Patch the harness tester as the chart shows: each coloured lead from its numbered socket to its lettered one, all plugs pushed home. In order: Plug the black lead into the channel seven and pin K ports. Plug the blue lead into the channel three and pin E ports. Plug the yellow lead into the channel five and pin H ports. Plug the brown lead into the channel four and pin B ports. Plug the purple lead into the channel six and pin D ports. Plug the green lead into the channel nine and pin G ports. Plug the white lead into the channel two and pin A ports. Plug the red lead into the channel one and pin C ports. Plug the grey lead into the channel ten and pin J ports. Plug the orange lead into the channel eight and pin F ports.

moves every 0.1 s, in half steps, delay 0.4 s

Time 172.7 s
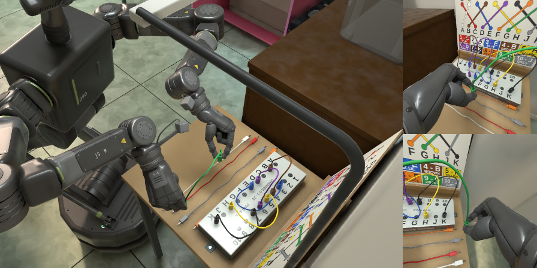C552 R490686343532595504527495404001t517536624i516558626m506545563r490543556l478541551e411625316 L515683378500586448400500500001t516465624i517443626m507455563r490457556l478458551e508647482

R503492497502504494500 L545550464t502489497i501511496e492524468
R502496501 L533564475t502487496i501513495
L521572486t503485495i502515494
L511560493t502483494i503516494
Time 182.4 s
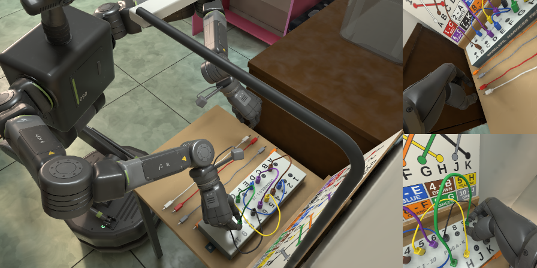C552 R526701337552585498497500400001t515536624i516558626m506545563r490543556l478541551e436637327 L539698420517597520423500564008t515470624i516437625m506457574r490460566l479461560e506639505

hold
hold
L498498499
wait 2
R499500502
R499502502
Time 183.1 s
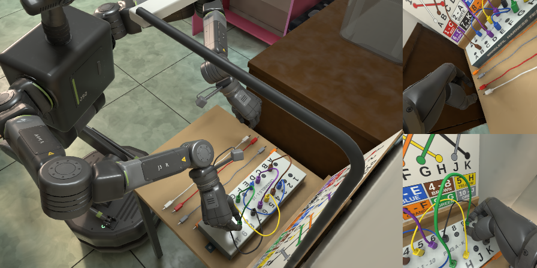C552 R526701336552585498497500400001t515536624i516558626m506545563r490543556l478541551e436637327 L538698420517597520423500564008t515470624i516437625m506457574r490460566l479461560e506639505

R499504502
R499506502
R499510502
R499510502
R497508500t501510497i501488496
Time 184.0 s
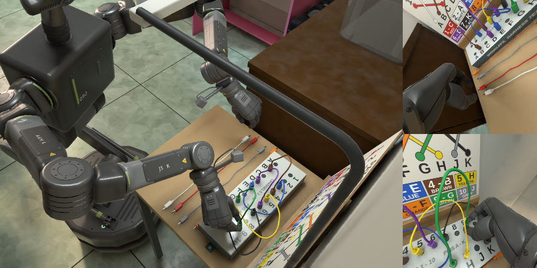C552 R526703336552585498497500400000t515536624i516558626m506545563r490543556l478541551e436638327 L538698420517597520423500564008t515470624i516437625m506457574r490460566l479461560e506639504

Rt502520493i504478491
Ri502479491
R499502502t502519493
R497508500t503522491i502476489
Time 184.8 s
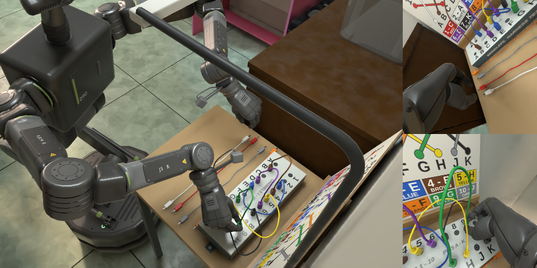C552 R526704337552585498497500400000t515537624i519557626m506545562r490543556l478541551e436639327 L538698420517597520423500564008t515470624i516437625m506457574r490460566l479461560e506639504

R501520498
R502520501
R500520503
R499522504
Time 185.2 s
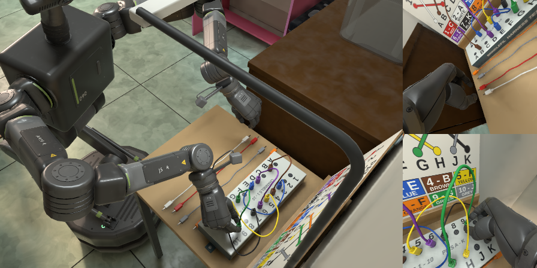C552 R526706336553585498497499400000t515537624i516557626m506545562r490543556l478541551e437640327 L538698420517597520423500564008t515470624i516437625m506457574r490460566l479461560e506640504

R497520503
R496514502
R497508500
R497502500
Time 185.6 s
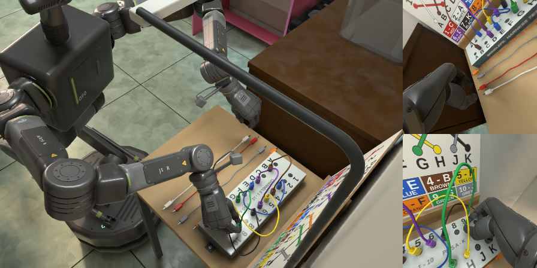C552 R526706336553585497497499400000t516537624i516557626m506545562r490543556l478541551e437641328 L538698420517597520423500564008t515470624i516437625m506457574r490460566l479461560e506640504

R497500500
R497500500
Re505496504
Le500494497
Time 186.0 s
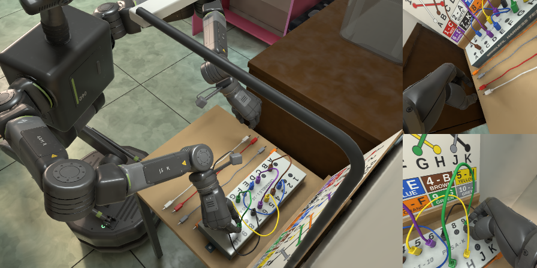C552 R526706336553585498497499400000t516537624i516557626m506545562r490543556l478541551e437641327 L538699420517597520423500564008t515470624i516437625m506457574r490460566l479461560e506640504

hold
hold
R496506502t503527488i506471486
R496512502t503528488
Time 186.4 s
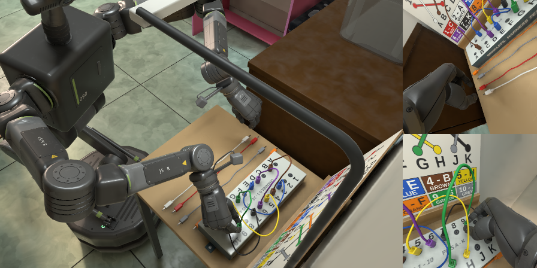C552 R526706336552585498497499400000t515537624i516557626m506545562r490543556l478541551e437640327 L538698420517597520423500564008t515470624i516437625m506457574r490460566l479461560e506640504

R497516500
R500518497
R501518498
R502520501
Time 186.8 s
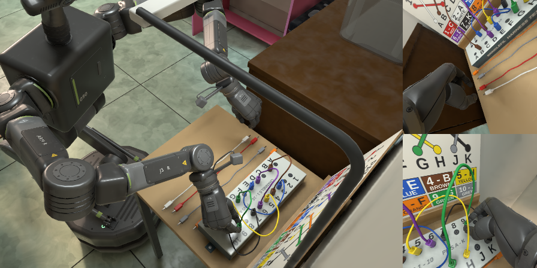C552 R526706336552585498497499400000t515537624i516557626m506545562r490543556l478541551e437639327 L538698420517597520423500564008t515470624i516437625m506457574r490460566l479461560e506639504

R500520503
R497520503
R497516503
R497510500
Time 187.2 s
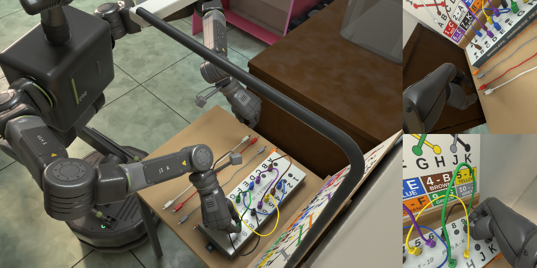C552 R526706336553585498497499400000t515537624i516557626m506545562r490543556l478541551e437640327 L538698420517597520423500564008t515470624i516437625m506457574r490460566l479461560e506639504

R497504500
R497500500
R497500500
hold
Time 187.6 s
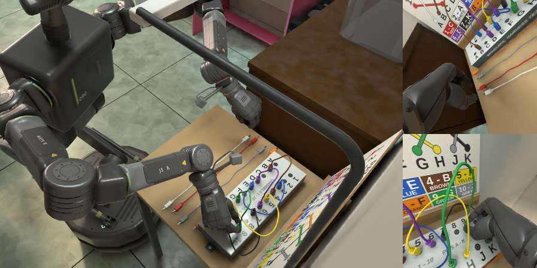C552 R526706336553585497497499400000t516537624i516557626m506545562r490543556l478541551e437640328 L538699420517597520423500564008t515470624i516437625m506457574r490460566l479461560e506639504

hold
hold
R499500502500502500500 L497502500505502497500
Rt502520492i504479491m500500502r500499502l500499501 L496506499512502492500
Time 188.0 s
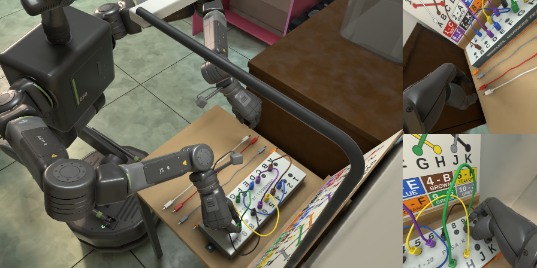C552 R526706336552585498497499400000t515537624i516557626m506545562r490543556l478541551e437640327 L539699420517597520423500564008t515470624i516437625m506457574r490460566l479461560e506639504

Rt501505498i501494497m500499507r500499504l501498505 L495512496520504485500
Rt500495500i499504499m500499510r500496507l501497506 L495514496524506481500
Rt500493500i499506499r500498508l501499506 L495518496528506479500
R496496502t500493500i499506500m500500505r500499507l500500504 L494518498528506479500
R491478505t500496500i500504500r500501505l500501503 L495520496528506479500
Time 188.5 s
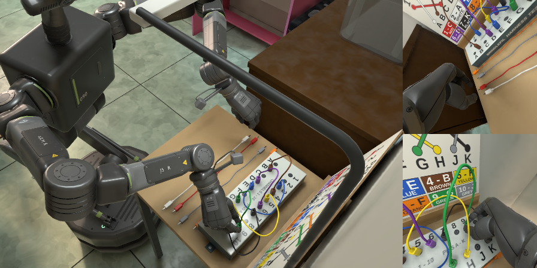C552 R526706336552585497496499400000t515537624i516557626m506545563r490543556l478541551e437640327 L538699420519595523424500565008t515470624i516437625m506457574r490460566l479461560e506638503

R483454512t500499500i500501500r500500504e488472496 L494520498528506479500e499496445
R474424520t500501500i500499500m500500501r500500501e481456495 L494520498529506477500
R464406528502498501500r500500499e475450493 L494518498529506477500
R458414530499494504500r500500498e472450493 L494520498528506479500
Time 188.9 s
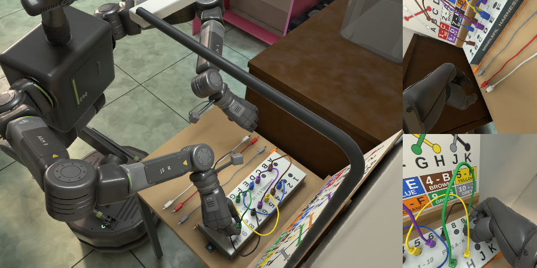C552 R526706336552585498496500400008t515531624i515563625m506544573r490540565l479539558e437640327 L538702419534586539426498568008t515470624i516437625m506457574r490460566l479461560e507638494

R452438531497488510500 L497520497526506480500
R446472528495482516500 L498514499521506484500
R440500529494476523500 L497512500516504487500
R438514529494472526500 L497504500
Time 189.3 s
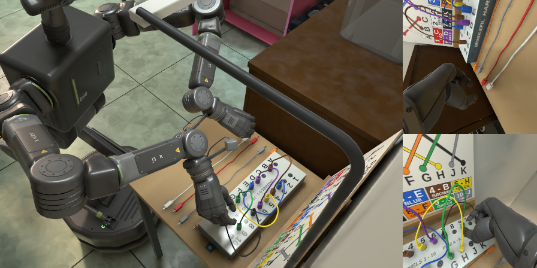C552 R521693340552585498496500400009t515530624i515563625m506544574r490540568l478539560e433632326 L538706419548570553429496570008t515470624i516437625m506457574r490460566l479461560e507637483

R438516529494470526500e474490487
R438518529493470525500e478490490
R439516530491470526500e482488493 L499498502500500500500
R438518532491470526500e485494493
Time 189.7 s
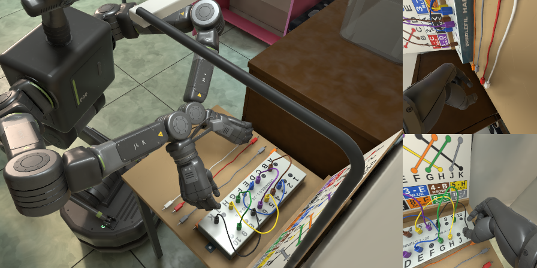C552 R510686346543590501508497400008t515530624i515563625m506544574r490540566l478539560e427626324 L538709419557555561431493572008t515470624i516437625m506457574r490460566l479461560e506640475

R439516530493470525500e487496494
R438520529494470526500e487496494
R439518530493472525500e493496497
R451514525494476521500e496496499
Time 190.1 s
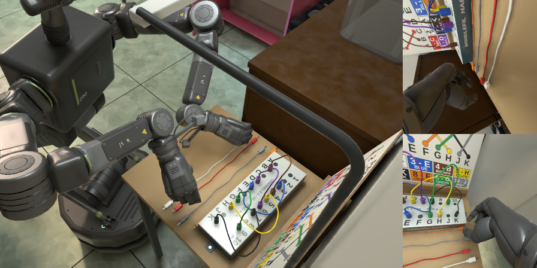C552 R497690352525597503530495405008t515530624i515563625m506544574r490540566l478539560e422624321 L538709419558554561431493572008t515470624i516437625m506457574r490460566l479461560e506640474

R466506519496482515500e497496500 L500498503
R481504510498492509500e498498499
R491500505499498504500e502498501
hold
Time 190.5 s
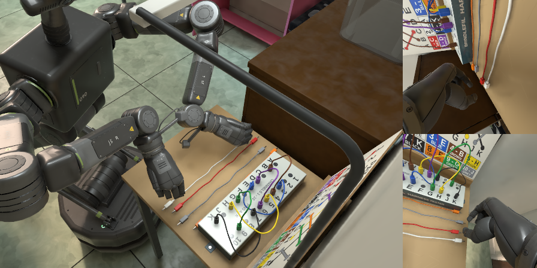C552 R483695358507600502550498414008t515530624i515563625m506544574r490540566l478539560e420623320 L538709419558554561431493572008t515470624i516437625m506457574r490460566l479461560e506640474

hold
hold
hold
R500498503
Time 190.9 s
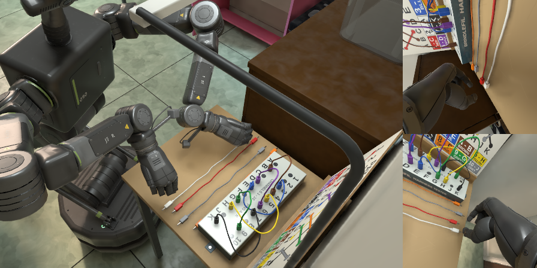C552 R479696360500600500557500418008t515530624i515563625m506544574r490540566l478539560e419622321 L538709419558554561431493572008t515470624i516437625m506457574r490460566l479461560e506640474

L500498503
R500498503
hold
hold
hold
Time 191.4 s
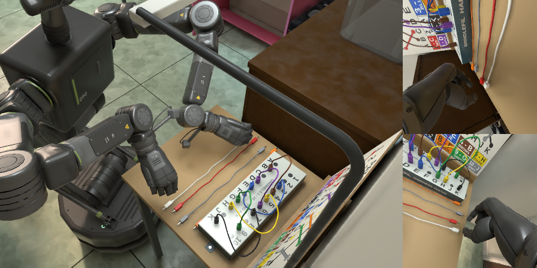C552 R478696360500600500557500418008t515530624i515563625m506544574r490540566l478539560e419622321 L538709419558554561431493572008t515470624i516437625m506457574r490460566l479461560e506640474

L497526503
L496550502500502500500
L496552502
L497530503
L493516505500496500500
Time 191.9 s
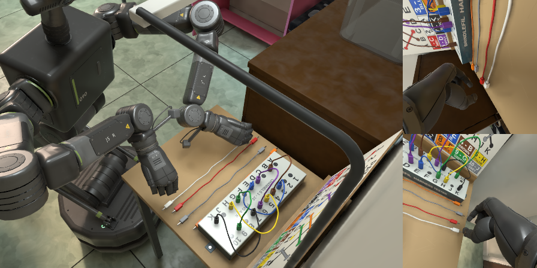C552 R479696360500600500557500418008t515530624i515563625m506544574r490540566l478539560e420622321 L538709419558554561431493572008t515470624i516437625m506457574r490460566l479461560e506640474

L491508508500490500500
L492506506498486499500e499526494
L495506506500486500500e501530498
hold
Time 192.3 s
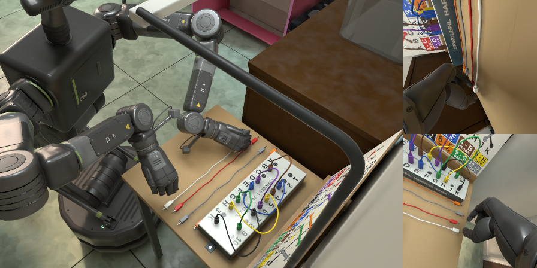C552 R479696360500600500557500418008t515530624i515563625m506544574r490540566l478539560e420622321 L538718419559553561431493572008t515470624i516437625m506457574r490460566l479461560e506646472

hold
R500498503
L499502504500500500500
hold
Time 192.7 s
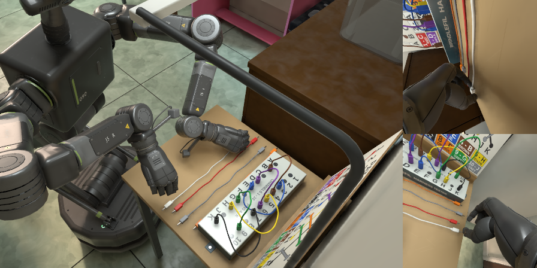C552 R479696360500600500557500418008t515530624i515563625m506544574r490540566l478539560e420622321 L536720420554553565426493567008t515470624i515437625m506457574r490460566l479461560e506650471

Lt500496500i500504500
L499502504500498500500
Lt500496500
Lt500496500i501506500
hold
Lt500497500i501507499
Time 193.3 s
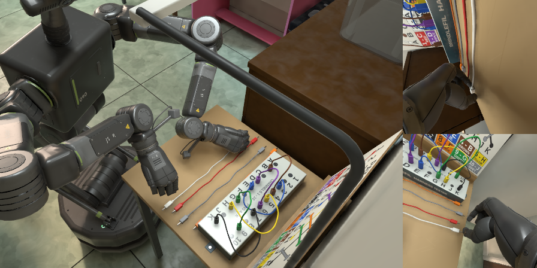C552 R479696360500600500557500418008t515530624i515563625m506544574r490540566l478539560e420623321 L536720420553553566425493566008t515469624i515437625m506457574r490460566l479461560e506651471

Lt500501500i501505499
Lt501493498i502511497m500500499r500500499l500500499
L498496506498500506500t501486495i503518494m501500497r500500497l500500497
L496486505491500511500t502481493i504522491l501500497
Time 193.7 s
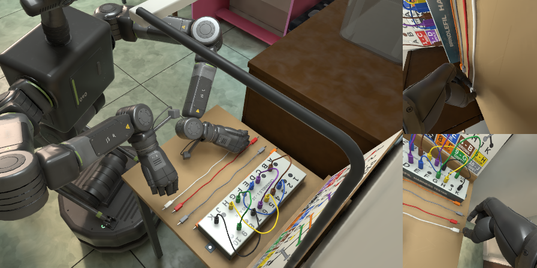C552 R479696360500600500557500418008t515530624i515563625m506544574r490540566l478539560e420623321 L536720420553553566424494565002t515465624i515439626m506457574r490460566l479461560e506651471

L493472502483500515500m500500497r500500497
L492460501475498518500t501486496i502515495m500500497r500500497l501499497
L490462500470496522500t501491497i502509497m500500497
L492472501467494522500m500500497r500500497l500500498
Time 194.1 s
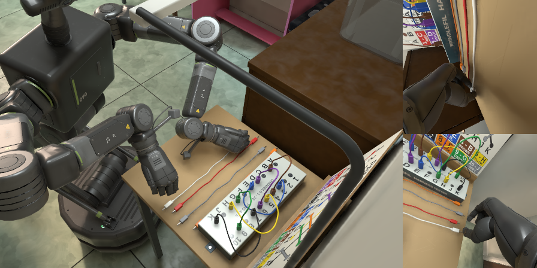C552 R479696360500600500557500418008t515530624i515563625m506544574r490540566l478539560e420623321 L536720420552554566424493565000t515464624i516441626m506457573r490460565l479461558e506651471

R499498502 L491482498467492522500m500500497r500500497l500500498
L493486499465492521500m500500497l500500498e502500551
L493486499465492521500e501500550
L493486499465492521500i501510497m500500497r500499498l500499498
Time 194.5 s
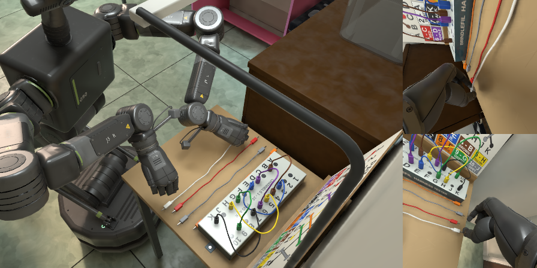C552 R479696360500600500557500418008t515530624i515563625m506544574r490540566l478539560e420622321 L535715420544570557424494565000t515464624i516442626m507457569r490460561l479460555e508647481

R499500502497498503500 L491488498465492521500
R500504503492498509500 L493488499465492521500
R502508504486496517500 L493488499465492521500m500499499r500499499l500499499
R503512505481494526500 L493488502466492519500
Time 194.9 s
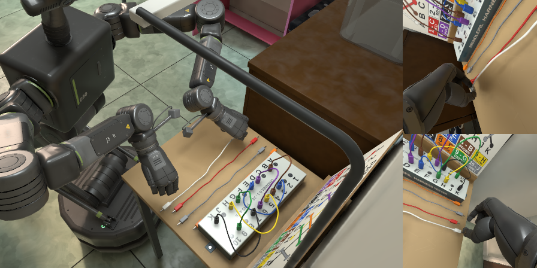C552 R479696360500600500557500418008t515530624i515563625m506544574r490540566l478539560e420623321 L533712419529587540421498562000t515464624i517442626m507456566r490460559l479460553e508647491

R503516505478492531500 L493488502466492519500
R502518507476492532500 L493490499465492521500m500499499r499498499e489512545
R501518506476492532500 L491490498465492521500
R502518504475492531500 L493488499466492519500
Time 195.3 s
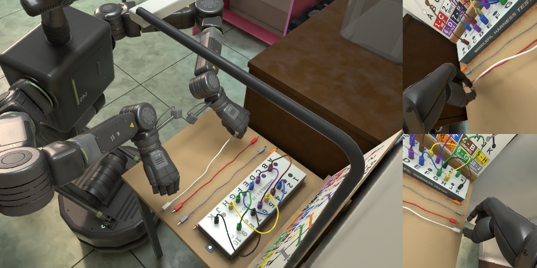C552 R479697360494600495558500419008t515530624i515563625m506544574r490540566l478539560e423622323 L531710417514597518418501557000t515464624i516442626m507456564r490459557l478459551e508650502

R502522504475492531500 L492492501467492522500
R503520505476492532500 L493492499465492521500
R502520504476492532500e548512555 L490492500465492521500
R501520506476492532500 L488492498466492519500
